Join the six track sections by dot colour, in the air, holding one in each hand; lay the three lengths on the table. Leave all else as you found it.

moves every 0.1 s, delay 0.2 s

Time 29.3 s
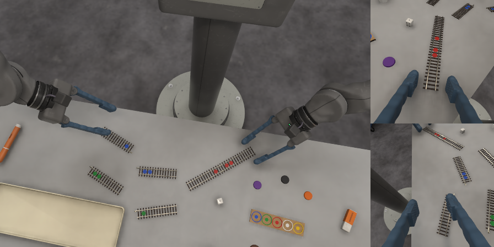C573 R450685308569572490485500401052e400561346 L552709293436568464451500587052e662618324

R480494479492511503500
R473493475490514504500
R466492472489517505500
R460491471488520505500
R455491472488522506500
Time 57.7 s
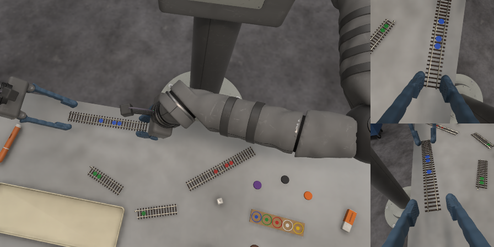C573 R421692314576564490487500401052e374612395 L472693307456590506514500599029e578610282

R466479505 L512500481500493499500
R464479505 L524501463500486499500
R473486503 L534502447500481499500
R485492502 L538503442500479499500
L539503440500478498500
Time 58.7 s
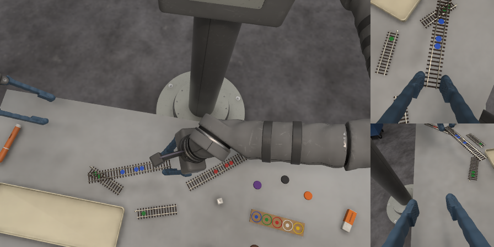C573 R409685315576564490487500401052e374611398 L493695276459591490475499597029e599608283

L538518443500478499500
L536522445500479499500
L530527455500483499500
L523529467499488499500
L514524481499493499500
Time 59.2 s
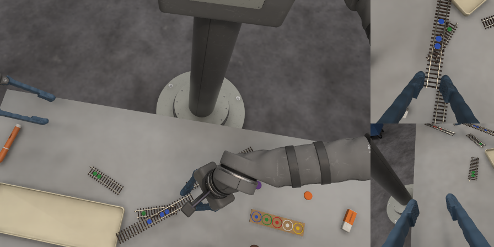C573 R409685315576564490487500401052e374611398 L510703251466592479445499583029e607612284

L507517491499496500523
L502509497
L500504499
hold
hold
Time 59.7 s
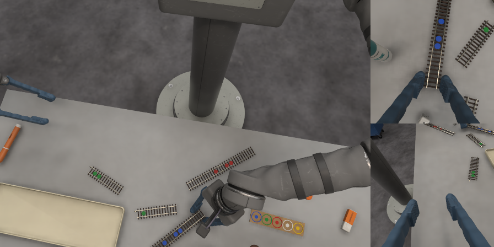C573 R409685315576564490487500401052e374611398 L513710246468592476440500580040e607616285

hold
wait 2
L500493500
L499487500499500501524
L498484499495498506500
L495486499491496511500
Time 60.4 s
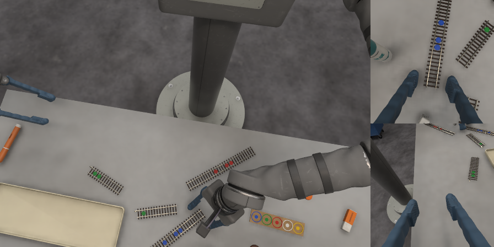C573 R409685315576564490487500401052e374611398 L513707246468591476439500580052e607615285

L492488499488492515500
L488488500487489517500
L484486500486486516500
L483486500486484514500
L480485500487482512500
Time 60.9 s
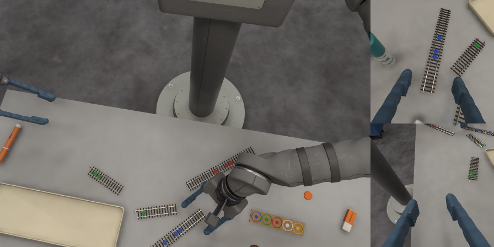C573 R409685315576564490487500401052e374611398 L510703246457580459431500572076e615622288

L478487500489479510500
L477489500491477507500
L475491501493476505500
L475494501495475502500
L476497502498475500500
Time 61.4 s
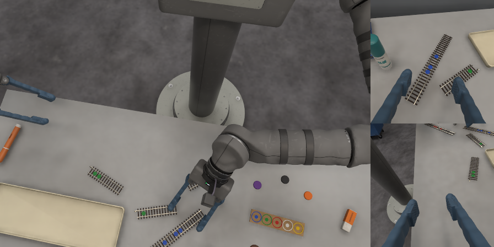C573 R409685315576564490487500401052e374611398 L501698246463567436413500550076e607635288

L476499503502475499500
L477501504506476498500
L478502504510477497500
L480504505514479497500
L482505505517481497500
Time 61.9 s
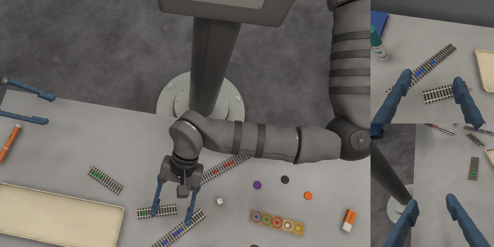C573 R409685315576564490487500401052e374611398 L492697247487570430402499518076e583644289

L483506506519483498500
L485506505520485499500
L487506505521487501500
L489506504520490501500
L491505504518492502500
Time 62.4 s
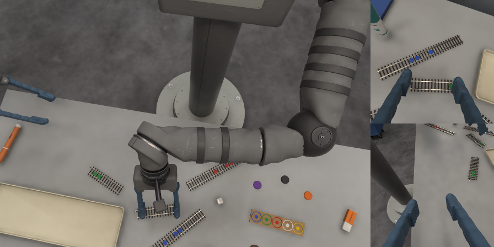C573 R409685315576564490487500401052e374611398 L485700248503586449400500494076e566643291

L494503503512495501500
hold
hold
hold
hold
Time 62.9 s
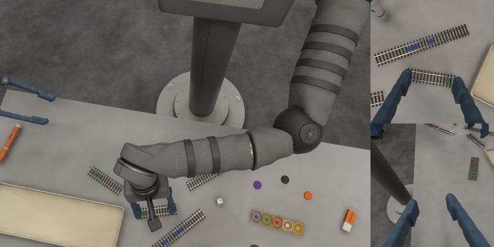C573 R409685315576564490487500401052e374611398 L482701249505593464401500486076e561641291

R504503495501505505532 L496511493
R507505490502511509500 L493522487
R510506485503517513500 L493528487
R511506484504519513500 L496524492
R511505483504521513500 L498517497
R512505483504521512500 L500511501500501501500
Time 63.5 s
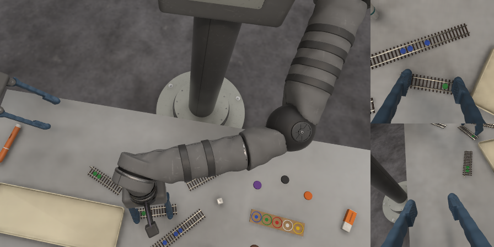C573 R411687312566573482473501404082e375609402 L481708246506593464401501486076e557644294

R512505483505521511500 L500506511
R512506483505521511500 L500506522500502500500
R512505482506521510500 L499506532
R512506483506522509500 L499505536501502500500
R512505482506522508500 L499505537
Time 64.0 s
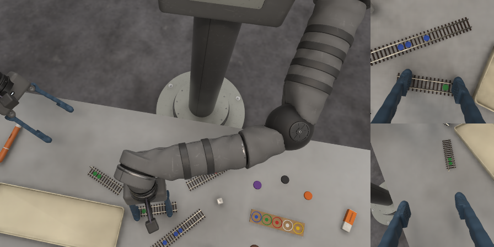C573 R417689304544585471444501417084e375609402 L480710252505593463401500489076e558646294

R513506482506523507500 L499505537
R514506482506523506500 L498505538
R513506482506523506500 L498505537
R513506482506523505500 L497505538501499500500
R514505482506523504500e500505464 L497505538500498501500
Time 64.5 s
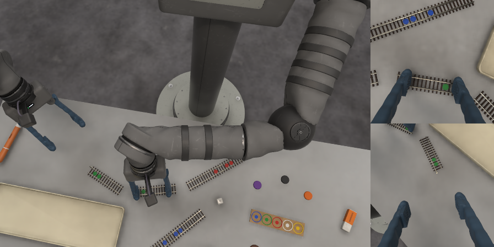C573 R422691297525591467421500439084e374611394 L479710266504593464401500490076e560648295

R514505482506524503500 L497505536501497501500
R514505481506524503500 L497505536501496500500
R514506482505524503500 L496505535501494500500
R514506482505524502500 L496505535501492500500
R515506482504524501500 L497505534501490501500
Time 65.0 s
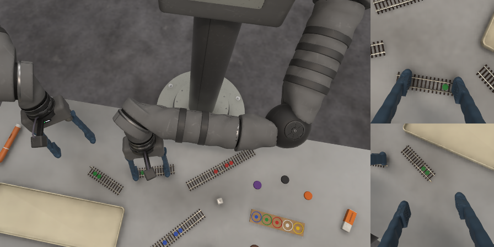C573 R427694291512594469406500465084e375613379 L478710278506593464401500486076e557650296

R515506481503524501500 L499505533501488501500
R515506481503524501500 L500505531501485501500
R515506481502524501500 L503505530501482501500
R515507482501524500500 L506505529501479501500
R515507482500524500500 L509505529501477501500
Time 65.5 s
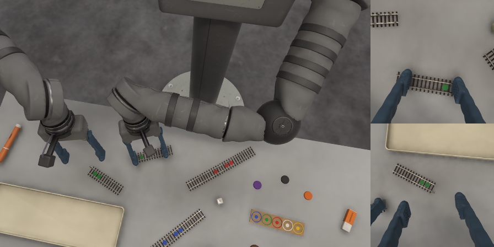C573 R434696283500596472400500498084e378616362 L477710290511593465405500470076e552649298

R515507482499524500500 L512505529501477501500
R515507481498524501500e516507465 L514505529500476501500e493493500
R515507481496524501500e517507466 L517505529501476501500
R515507482495523502500 L519505530501476500500
R513506483495521503500 L520505532501477500500
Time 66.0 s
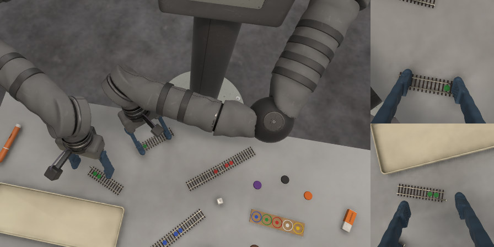C573 R440699276490595472405500532084e385620348 L481710301521593470419500442075e547644298

R511505486495517503500 L521505533501477500500
R507503490496512502500 L521505531501479500500
L518505526501482500500
L513505518501488500500
L508505510
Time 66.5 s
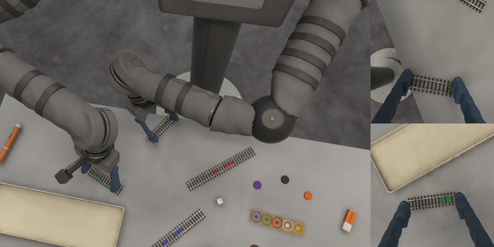C573 R444701271481593469415500553084e390622339 L488710313529593478440500420075e546638296

hold
hold
hold
L503505506500497499500
L504505510500494499500e498503502
L504505511500494499500
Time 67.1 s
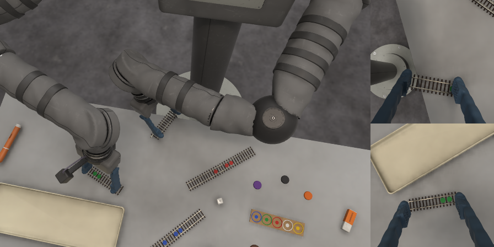C573 R444701271481593469415500553084e391622339 L489710315529593479443500418075e546637295

L503505508
hold
hold
hold
R498512495 L501498502
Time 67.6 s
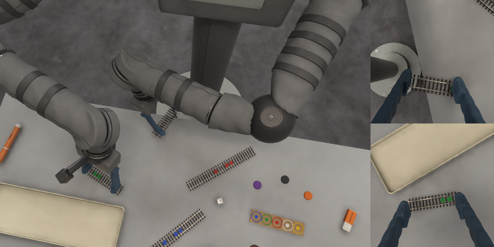C573 R444701271481593469415500553084e391622339 L490710317531593481448499415076e545636296

R496523491 L501491502501501500490
R496529491 L502486502500507500490
R497525494 L501483502500514500468
R498517498 L502484503499520499500
R499511501500498500500 L502487504499523499500e502497498
R499506509500492500500 L502489504499524499500e503501499
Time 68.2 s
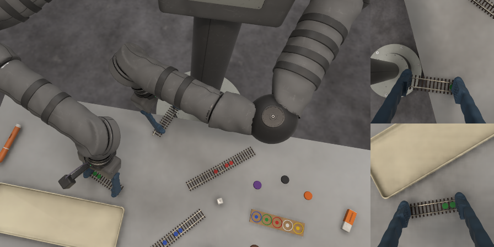C573 R443709268481593469415500553084e392627338 L490706318529593478441500420070e545633295

R498505518500485500500 L502492504499524499500e505505499
R496505526500480500500 L502494504499524499500e505506499
R495505530501478500500 L502496504499524499500e506508500
R495505531501477500500 L502498504499524499500e507510500
R496504531501476500500 L502499504499524499500
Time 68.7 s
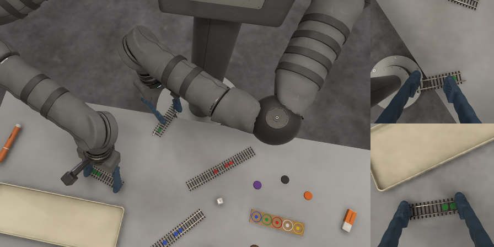C573 R442710272486593466408500539084e387626345 L491702320521593468417500444044e547634294

R495504530501476501500 L502500505498524499500e508508499
R495504529501476501500 L502500505498524499500e507504498
R495505529501476501500 L501501505498524500500e509506498
R495504529501476500500 L501502505499524500500e512512499
R494504528501476500500 L502503504499524500500e516518500
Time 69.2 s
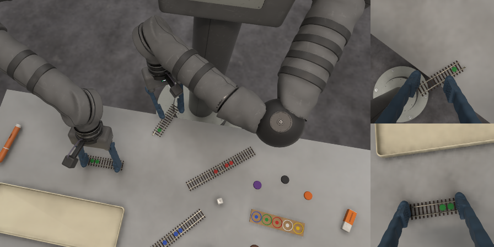C573 R440710283497593463400500507084e380623360 L492701321510592461403500475044e550638294

R493504528501476501500 L502503504499524500500e516515499
R492505527501476501500 L502503505499524500500e516511498
R492504527501476501500 L502503505499524500500e517513499
R491504526501476501500 L501503506499524500500e520519501
R490504526501476501500 L501504506498524500500e524525504
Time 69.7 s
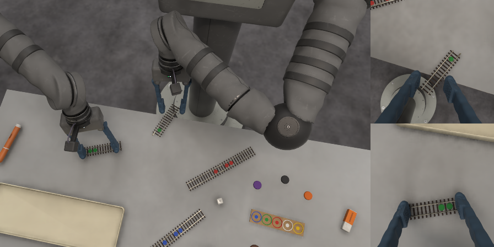C573 R438710295511593465404500471084e376619373 L493703324495591459401500512044e557643293

R489504525501476501500 L501504505498524501500
R488504525500476501500 L502504505498523501500
R488504524500476501500 L502504505499521501500
R486504524500476501500 L501504505499519500500
R485504523500476501500 L500503503500513500500
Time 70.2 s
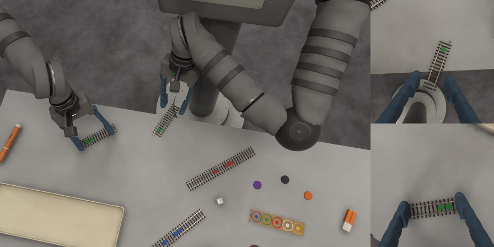C573 R434710303521593470417500444084e374615385 L493704326482590461409500541044e567653295

R483504523500476501500 Le509507502
R482504523500476501500 L500500500
R481504522500477501500
R481504522500477501500
R480504521500477501500
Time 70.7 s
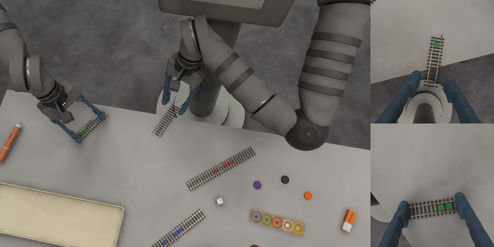C573 R428710312530593478439500421084e374613394 L493705327476590463416500554044e571655296

R479504522500477501500
R479504521500478501500
R477504521500478501500
R477504521500478501500
R476504522500478501500
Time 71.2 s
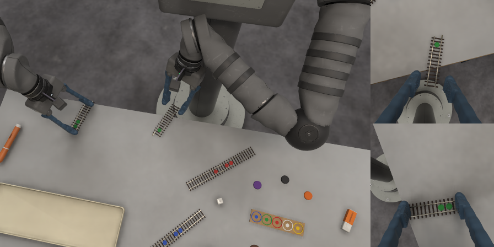C573 R419710320535593489469500405084e374611399 L494705327476590463416500554044e571655296

R475504522500478501500
R474504523500478500500
R474504522500479500500
R477504521500481500500
R480504518500484500500
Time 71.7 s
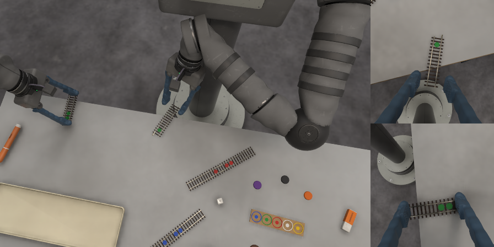C573 R411710328536593499496500400084e375610402 L494705327476590463416500554044e571655296

R486504513500489501500
hold
hold
R499504502500499500500
hold
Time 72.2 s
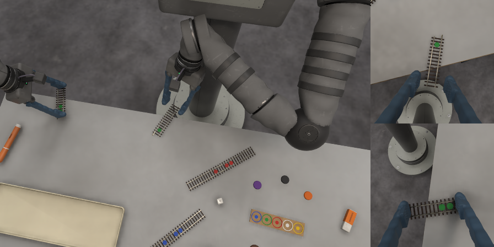C573 R404710333536593505513500401084e375610403 L494705327476590463416500554044e571655296

hold
hold
R499504497
R498504493
R498504492
hold
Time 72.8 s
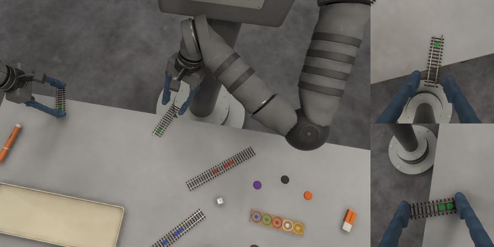C573 R404710333536593505513500401084e375610402 L494705327476590463416500554044e571655296

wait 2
R500504499
hold
R500500499
R500494499
R500488500500504499490
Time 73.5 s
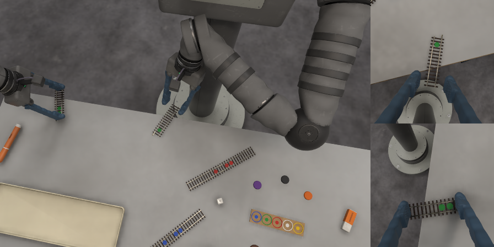C573 R404710331536593505513500401084e375610401 L494705327476590463416500554044e571655296

R501483502500511497490
R500483504500517496460e504497525
R500485505500521495500
R500487505499523494500
R500490505499524494500
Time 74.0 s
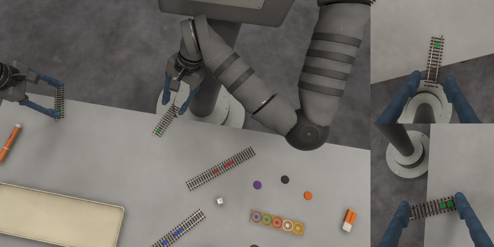C573 R403704332540592498495500400052e376609408 L493705327476590463416500554044e571655296

R499493505498524494500
R499495505498524494500
R499497505498524494500
R499498505497524494500
R499499505497524494500
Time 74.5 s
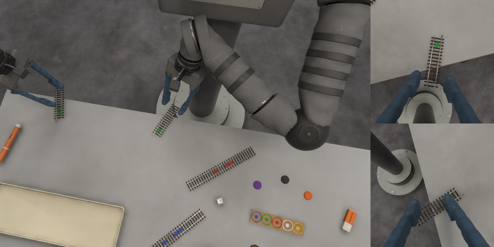C573 R403701334544588483465500406044e379607419 L493705327476590463416500554044e571655296

R499500506497523494500
R499500506496523495500e515502531
R498501505496524495500
R498501505495524495500
R498502505495524496500
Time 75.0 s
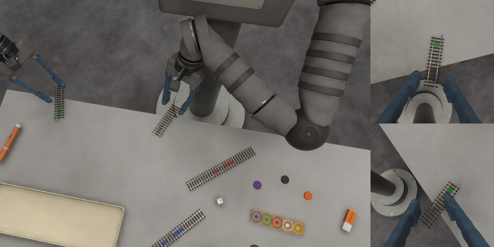C573 R403701336542584465436500423044e384607431 L493705326476590463416500554044e571655296

R498502505495523496500
R498503506495524497500
R497503506495524497500e519502527
R497504506495524497500
R497504505494524498500
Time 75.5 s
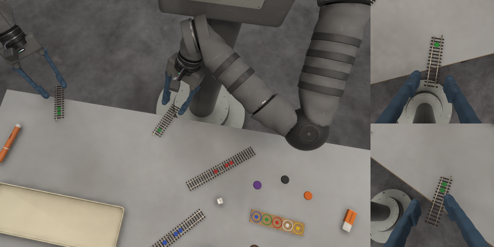C573 R402703338532579447414500448044e390607443 L493705326476590463416500554044e571655296

R497504505494524498500
R497504506494522499500e510491512
R497503506495520499500e510494511
R499501504496515499500e509500510
R500500502497509499500e506502507
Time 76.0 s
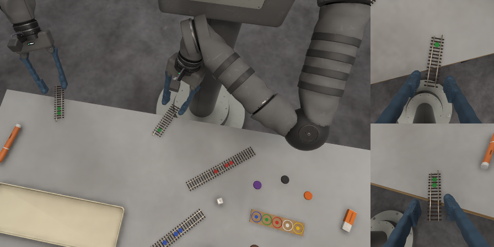C573 R400704340513573433402499481044e396605449 L493705326476590463416500554044e571655296

Re503502504
hold
hold
hold
R499507500 L500508500
R499514499 L499516500
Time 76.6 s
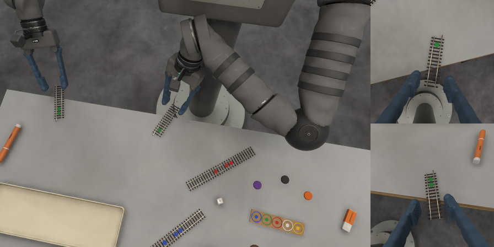C573 R400704341510572431401500486044e397606451 L493705326476590463416500554044e571655296

R499520499 L500522500
R500521499500501500500 L500522500
R500515500 L500515501
L500508501
hold
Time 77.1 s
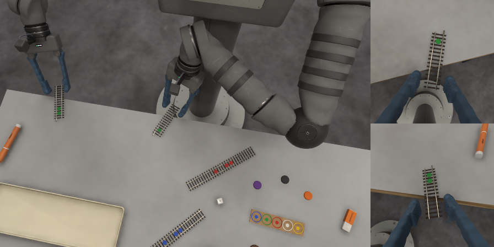C573 R400711340509572431401500487044e397612450 L493712327477590463416500554044e573659298

R500501501501500500460 L500500500500500500460
R500500501500500500460 L500500500500500500460
R500500500500500500460 L500500500500500500460
R500500500500500500460
hold
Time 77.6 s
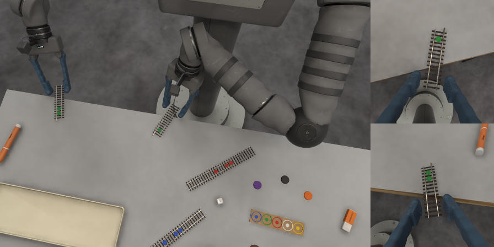C573 R400712340509572431401500487029e397612450 L493712327477590463416500554044e574660298

L500500500500500500467
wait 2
R503490495500495500500e487480485 L500490495500504500500
R506481489500490500500e482471478 L500481490500509500500
R509474483500485500500e483475479 L501474485500513500500
R513475477500481500500 L503475481500516500500
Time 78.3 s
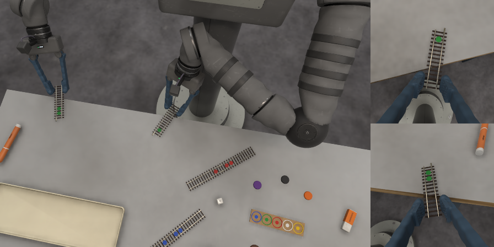C573 R400710340510572431401500485028e394608447 L493711326476590464417500555029e575658297

R517476474499478500500 L504477478500518500500
R520479470499476500500 L505480475500520500500
R522481470500476500500 L505482473500521501500
R522485470500476500500 L505485474500521501500e542486494
R522487470500476499500 L505487474500521501500e540488497
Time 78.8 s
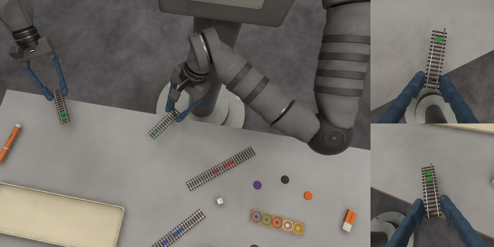C573 R406701331529572437409500458028e389608440 L495702318469590470432500573029e587650291

R522489470500476499500 L504488474500521500500e537488498
R522490471500476499500 L503489474500522500500
R524491471500476500500 L502491475500522500500
R525492472500476500500 L502493476500522501500
R525493473500476500500 L501493477500521501500
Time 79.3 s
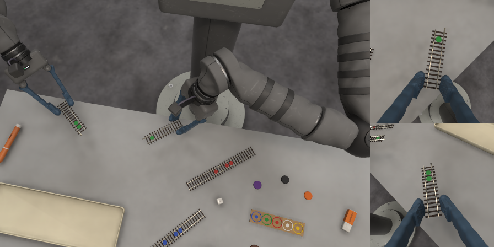C573 R416696319549572450428500430028e380611424 L497696307461590481457500590029e601644290

R526494474500476500500 L499494477500521501500
R527495474500476500500 L497494478500521501500
R528496475500476500500 L494495480500521501500
R530497477500476500500 L491496483500521501500
R531498480500477500500 L487498487500521500500
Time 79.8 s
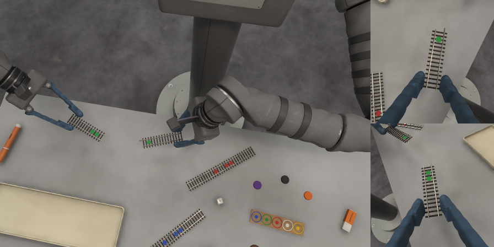C573 R428693307563572472459500409028e375612401 L496694297456590495488500599029e608640290

R530499484500480500500 L484499491500518500500
R526500489500484500500 L483500495500515500500
R517501494499490500500 L488500499
L493500500
hold
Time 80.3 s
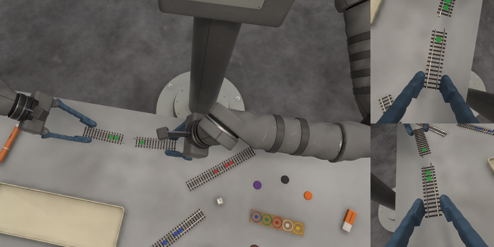C573 R439693301568572490485500401028e374612382 L491693293457590506512500599029e603639289

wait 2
R501499500
R501498499 L500500500500501500500
R502498499
R502499499
R502499499 L500500500500500500500
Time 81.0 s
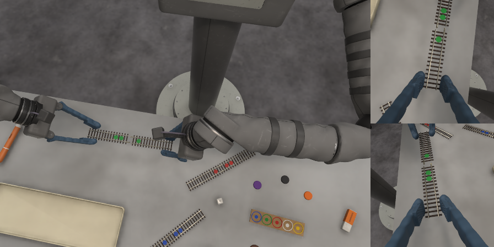C573 R440692301569572490486500401028e374612381 L490693293456590506514500599029e602639289

hold
hold
R500500500
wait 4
R501501500
hold
R502500500
R502500500
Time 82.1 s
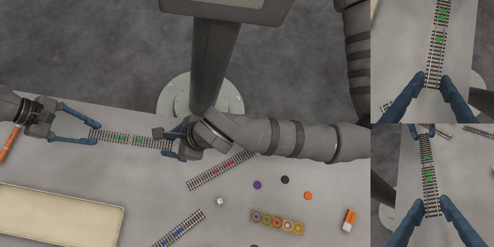C573 R440692300569572490486500401028e374612380 L490693293456590506514500599029e602639289

R502500500
R502500500
R502500500
hold
hold
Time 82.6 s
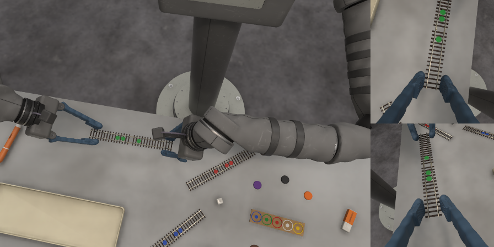C573 R441692300569572490486500401028e374612380 L490693293456590506514500599029e602639289

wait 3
R501500500
R504500499
R508500499e501497493
R511500498
R510500499
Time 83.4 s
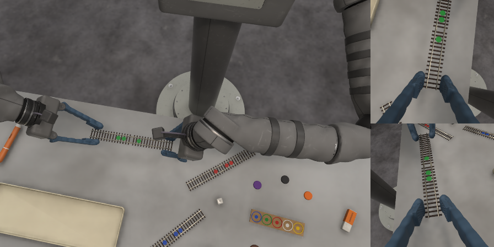C573 R442692300568572490486500401028e374612380 L490693293457590506514500599029e602639289

hold
R501500501500499499500
R497500501
R496500501
hold
